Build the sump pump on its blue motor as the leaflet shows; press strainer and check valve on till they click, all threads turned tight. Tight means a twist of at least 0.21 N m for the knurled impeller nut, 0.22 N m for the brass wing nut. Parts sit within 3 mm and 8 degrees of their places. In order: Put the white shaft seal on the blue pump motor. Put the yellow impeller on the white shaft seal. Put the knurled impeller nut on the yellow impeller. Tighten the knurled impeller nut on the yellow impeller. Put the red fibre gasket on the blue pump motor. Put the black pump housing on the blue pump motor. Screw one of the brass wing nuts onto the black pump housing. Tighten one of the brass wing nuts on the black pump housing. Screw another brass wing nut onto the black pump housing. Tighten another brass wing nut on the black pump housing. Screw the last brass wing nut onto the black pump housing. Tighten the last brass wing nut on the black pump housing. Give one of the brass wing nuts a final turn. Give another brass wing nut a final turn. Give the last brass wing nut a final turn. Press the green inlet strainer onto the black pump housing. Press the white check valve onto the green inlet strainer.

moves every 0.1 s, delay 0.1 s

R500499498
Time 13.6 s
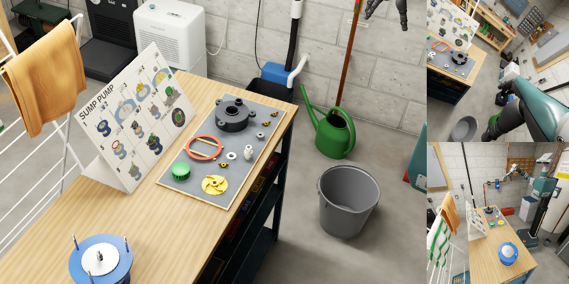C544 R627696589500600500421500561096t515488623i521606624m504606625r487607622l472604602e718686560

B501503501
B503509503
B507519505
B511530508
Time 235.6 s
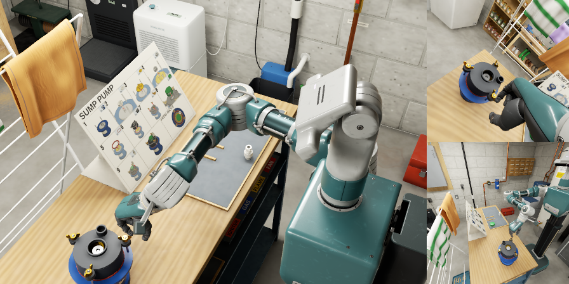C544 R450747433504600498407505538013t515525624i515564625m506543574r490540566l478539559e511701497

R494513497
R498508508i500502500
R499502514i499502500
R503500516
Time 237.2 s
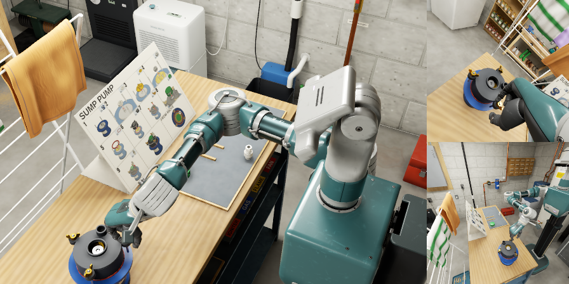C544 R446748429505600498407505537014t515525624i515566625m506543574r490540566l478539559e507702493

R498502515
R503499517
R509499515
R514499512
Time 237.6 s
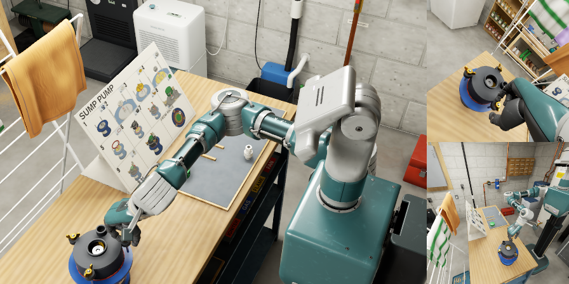C544 R445750434505600498407505537015t515525624i516567625m506543574r490540566l478539559e510703496

R517501506e509498509
R518501500i498498500
R515498495
R509491494i500494500
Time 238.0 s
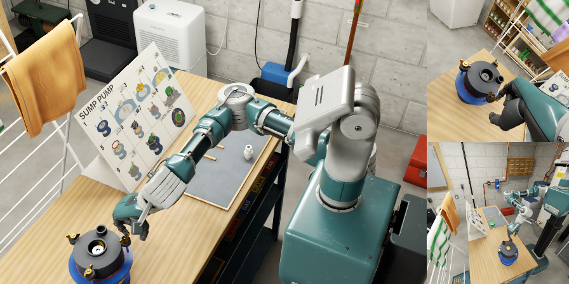C544 R451750437504600498407505538018t515525624i514573626m506543574r490540566l478539559e514703500

R498488489i501493499
R483490480i501493499
R478500477
R484509484i500499500
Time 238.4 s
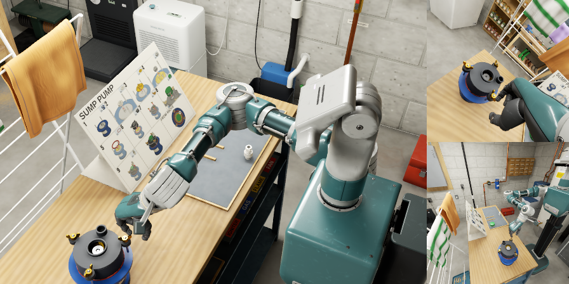C544 R449747432504600498407505538015t515525624i515567625m506543574r490540566l478539559e509702494

R494513497i500502500
R497508508
R499503514e507499508
R503500517e511496513
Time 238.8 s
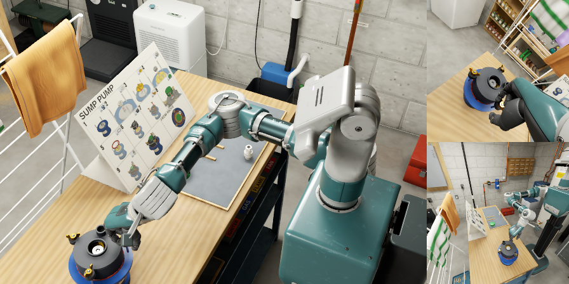C544 R445751430505600498407505537015t515525624i515568625m506543574r490540566l478539559e508703494

R509500516
R514500512
R515497507
R511491502i499498500
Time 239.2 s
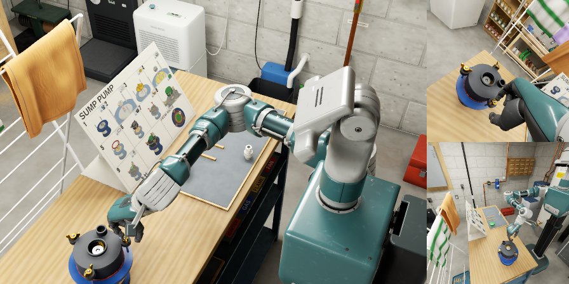C544 R447750436504600498407505537016t515525624i516570626m506543574r490540566l478539559e513702499

R505487499i499496500
Ri500494499
hold
Ri500499500
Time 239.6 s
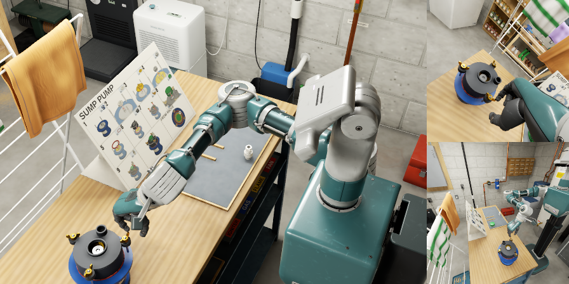C544 R450747437504600498407505537016t515525624i515569626m506543574r490540566l478539559e514701500

hold
hold
hold
R500499498500492500500t500502500i500496500
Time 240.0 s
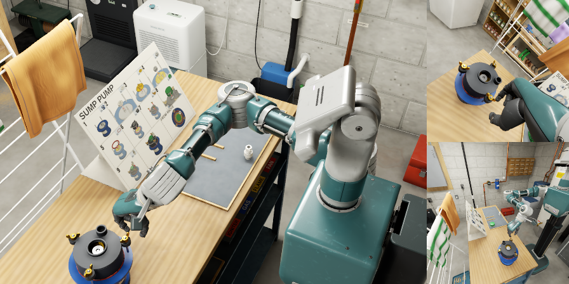C544 R450747437505600498407505537016t515525624i515568626m506543574r490540566l478539559e513701500

R499499498500482500500i500496499
R497500499500468501500t500507499i501492498m500500498r500501498l501501498e517496515
R496500499500457501500t499500500i500498500m500501500r500501500l501500500
R495500499500451501500t500503499i500496499m500500499r500500499
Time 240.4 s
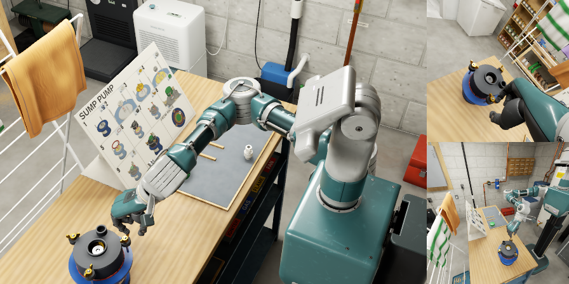C544 R449747437505600500400505508008t515529624i516562625m506543573r490540565l479539558e517700503

R495499498499450501500t500499501i499502501m500500501r500500501e516492513
R495499497499451501500e509490508
R496498498498453501500r500500501
R496499498498454501500i500501500
